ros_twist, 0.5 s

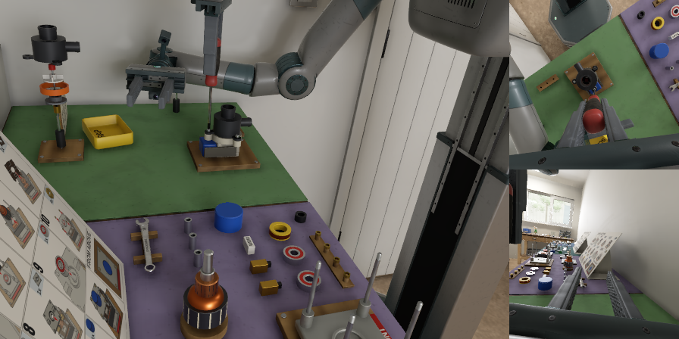R 654 -156 152, 26 97 0, 97 -26 0, 50. L 518 -184 214, 0 0 -100, 41 91 0, 29. Base. Camera 734 712 484, -31 -82 -48, -95 30 10

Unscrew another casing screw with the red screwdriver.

right_twist: {linear: {x: -0.001, y: 0.000, z: 0.001}, angular: {x: 0.00, y: 0.00, z: 0.00}}
right_gripper: {position: 0.050}
left_twist: {linear: {x: 0.000, y: 0.004, z: -0.003}, angular: {x: 0.01, y: -0.01, z: 1.99}}
left_gripper: {position: 0.001}
cmd_vel: {linear: {x: 0.000, y: 0.000}, angular: {z: 0.000}}
